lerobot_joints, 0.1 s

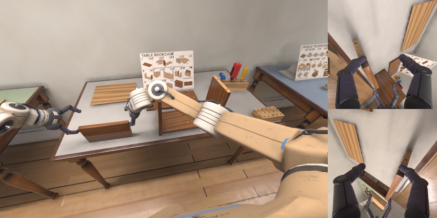R joints 56 5 -46 65 -51 -57 -78, 592 -59 156, 57 19 -80, -82 16 -55, 80, tips 0 -49 146, 0 48 147. L joints 88 14 -134 36 -9 36 -50, 652 184 153, 40 -49 -77, 81 -21 55, 79, tips 0 48 146, 0 -47 147. Torso joints 551. Base. Head -24 44. Camera 96 -32 644, 65 -29 -70, -41 -91 0
{"right_j1.pos": 56.5, "right_j2.pos": 4.5, "right_j3.pos": -45.8, "right_j4.pos": 65.3, "right_j5.pos": -51.0, "right_j6.pos": -57.0, "right_j7.pos": -78.1, "right_grip.pos": 64, "right_thumb_x.pos": 0.0, "right_thumb_y.pos": -49.1, "right_thumb_z.pos": 146.2, "right_index_x.pos": 0.0, "right_index_y.pos": 47.9, "right_index_z.pos": 146.6, "left_j1.pos": 88.0, "left_j2.pos": 13.6, "left_j3.pos": -134.3, "left_j4.pos": 35.7, "left_j5.pos": -9.4, "left_j6.pos": 35.7, "left_j7.pos": -50.2, "left_grip.pos": 62, "left_thumb_x.pos": 0.0, "left_thumb_y.pos": 48.4, "left_thumb_z.pos": 145.8, "left_index_x.pos": 0.0, "left_index_y.pos": -46.8, "left_index_z.pos": 146.6, "t1.pos": 551.1, "forward.pos": 0.0, "left.pos": 0.0, "turn_left.pos": 0.0, "pan.pos": -24.1, "tilt.pos": 44.0}

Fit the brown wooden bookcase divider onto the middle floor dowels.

{"right_j1.pos": 56.0, "right_j2.pos": 4.2, "right_j3.pos": -46.3, "right_j4.pos": 65.5, "right_j5.pos": -48.6, "right_j6.pos": -56.0, "right_j7.pos": -77.7, "right_grip.pos": 52, "right_thumb_x.pos": 0.0, "right_thumb_y.pos": -49.3, "right_thumb_z.pos": 146.2, "right_index_x.pos": 0.0, "right_index_y.pos": 43.8, "right_index_z.pos": 147.4, "left_j1.pos": 87.0, "left_j2.pos": 12.9, "left_j3.pos": -133.2, "left_j4.pos": 35.0, "left_j5.pos": -9.0, "left_j6.pos": 35.9, "left_j7.pos": -49.2, "left_grip.pos": 50, "left_thumb_x.pos": 0.0, "left_thumb_y.pos": 48.1, "left_thumb_z.pos": 145.8, "left_index_x.pos": 0.0, "left_index_y.pos": -43.1, "left_index_z.pos": 147.6, "t1.pos": 551.2, "forward.pos": 0.0, "left.pos": 0.0, "turn_left.pos": 0.0, "pan.pos": -24.0, "tilt.pos": 44.0}
